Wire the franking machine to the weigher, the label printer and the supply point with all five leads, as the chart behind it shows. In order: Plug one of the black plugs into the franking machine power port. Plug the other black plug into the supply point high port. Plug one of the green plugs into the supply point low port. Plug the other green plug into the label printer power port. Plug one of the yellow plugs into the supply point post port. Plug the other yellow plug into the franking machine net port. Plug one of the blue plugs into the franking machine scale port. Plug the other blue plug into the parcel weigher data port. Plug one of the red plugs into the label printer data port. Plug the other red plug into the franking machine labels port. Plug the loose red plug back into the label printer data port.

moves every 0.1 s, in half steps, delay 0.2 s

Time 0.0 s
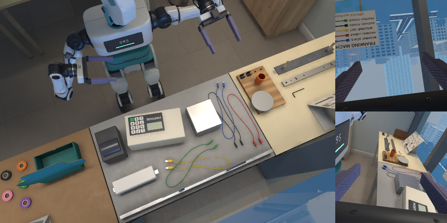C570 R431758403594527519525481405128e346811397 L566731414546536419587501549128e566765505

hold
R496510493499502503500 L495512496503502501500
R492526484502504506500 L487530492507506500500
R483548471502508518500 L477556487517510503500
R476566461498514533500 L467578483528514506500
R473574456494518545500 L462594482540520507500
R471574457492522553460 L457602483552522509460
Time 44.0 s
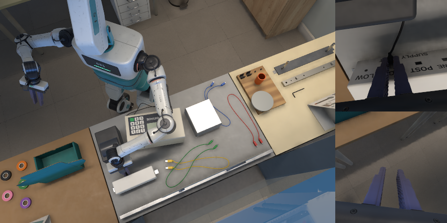C570 R310814381474590465405482525024e292784463 L436853284510596475593500538011e495773334

hold
hold
hold
hold
L501500502497500499500
L501500504
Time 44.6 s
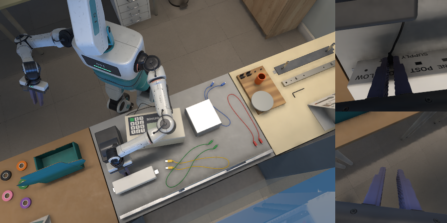C570 R310814380474590465405482525024e292784463 L436853284511596475592500538011e495773334

L499500506
hold
hold
L500500500500500500500
hold
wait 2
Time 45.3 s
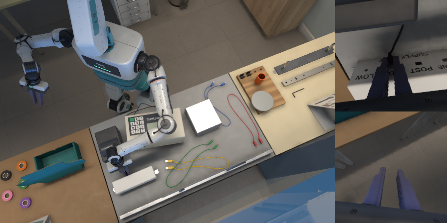C570 R310814380474590465405482525024e292784463 L436853284511596473592500538011e495773334

L500500500500500500514
hold
hold
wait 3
L499492506
L496476512502500499500
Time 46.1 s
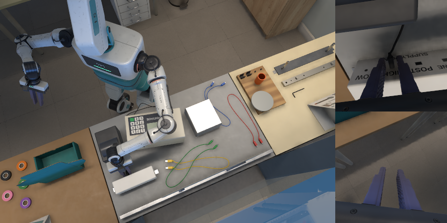C570 R310814380474590465405482525024e292784463 L436853284511596473592500538025e495773334

L503460519502502499500
L525448527503506498500
L555446528507512496500
L582456530509518496500
L601466529508524497500
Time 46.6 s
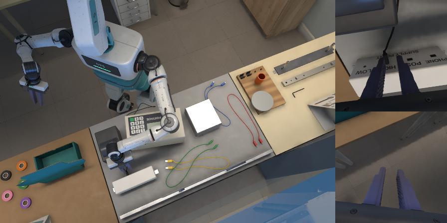C570 R310814380474590465405482525024e292784463 L440844289511596474594498535025e499770335

L609474526503528498500
L609482524499528498500
L608488522494530499500
L608490522491530497500
L611492523487530492500
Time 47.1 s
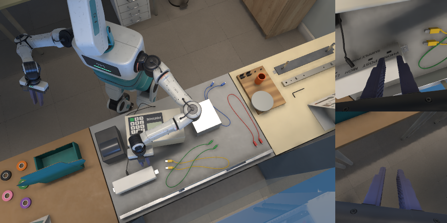C570 R310814380474590465405482525024e292784463 L468836296507596474599496511025e526765348

L611494523490530488500
L614498523493530483500
L614500523500530478500
L614502528511530476500
L615502529523528473500
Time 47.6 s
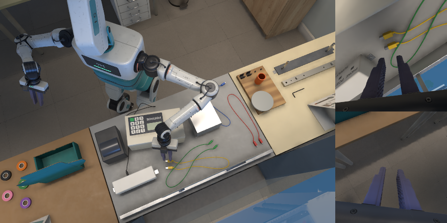C570 R310814380474590465405482525024e292784463 L498834303508593463597485483025e547764375

L616504534536526474500e509500521
L615508536544524476500e503504501
L615510539551524479500e495504484
L615512539554524484500
L614516538554524488500
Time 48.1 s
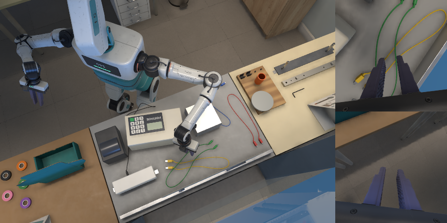C570 R310814380474590465405482525024e292784463 L530836312522597487584475453025e552763386

L611520537549522491500
L607526535540520495500
L595536528529518497500
L569548517518514498500
L539552508509510499500
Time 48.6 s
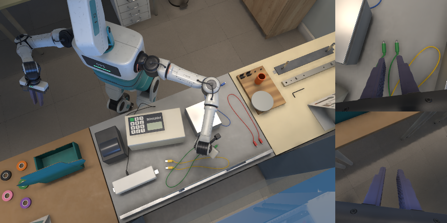C570 R310814380474590465405482525024e292784463 L560841322529592525571496430025e549763379

L517542503
L503528501
L500512500499500498500
hold
hold
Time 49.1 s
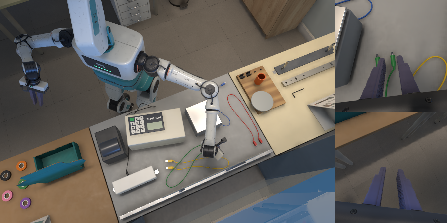C570 R310814380474590465405482525024e292784463 L567852324531591529567501426025e548765376

L500520500
L502538499
L504540499
L506534501497500499500
L502526503
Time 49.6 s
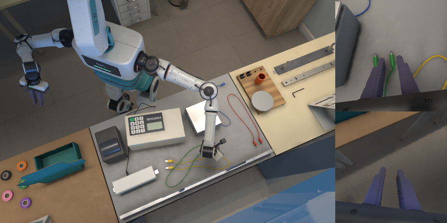C570 R310814380474590465405482525024e292784463 L568857324532590529567500426025e547766374

L502518503
L501510502
L500506500
hold
hold
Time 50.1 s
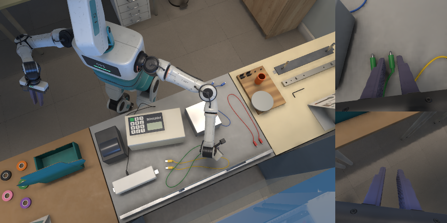C570 R310814380474590465405482525024e292784463 L568862325532591528567499426025e546767373

L500500500500500500475
hold
hold
hold
hold
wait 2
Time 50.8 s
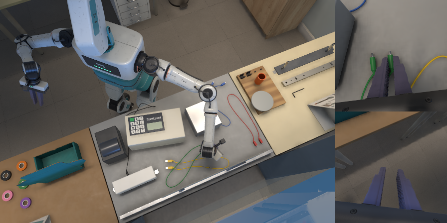C570 R310814380474590465405482525024e292784463 L568863325532591528567499426010e546767373

hold
L492482498499504503500
L481464496498510504500
L454454492494520509500
L426454486492530513500
L404456482490540514500
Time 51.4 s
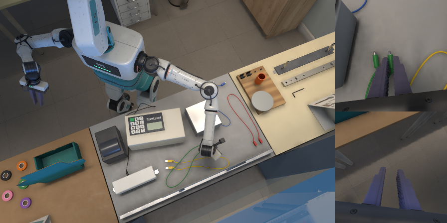C570 R310814380474590465405482525024e292784463 L563856324531592523560500420010e549764377

L390462479488546515500
L385466478488546515500
Re502500499 L384468476489546512500e502506503
L384472476489546509500
L381472476490544507500
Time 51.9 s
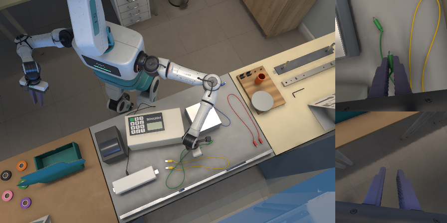C570 R310814380474590465405482525024e292784462 L537847319525597502527495404010e551762383

L383476479492544506500
L382476477492544503500
L382478475491542501500
L381478473492542498500
L383480472495542496500
